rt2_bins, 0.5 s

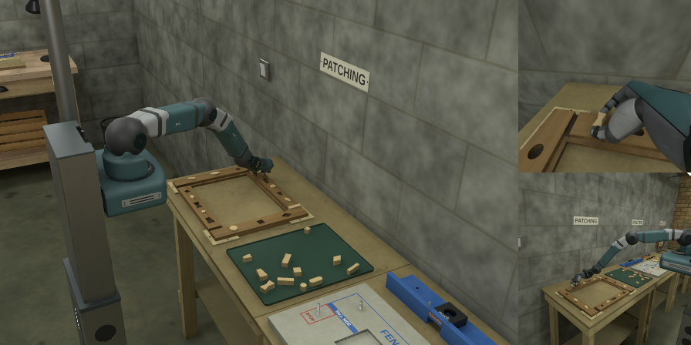R 706 406 41, 13 64 -76, 98 -20 0, 17, tips 15 24 124, 15 67 125, 7 44 69. Base. Camera -255 -1377 1073, 42 78 -46, 88 -47 0

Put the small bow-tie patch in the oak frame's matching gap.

0 128 128 127 128 128 128 250 128 128 128 128 128 128 128 128 128 128 128 128
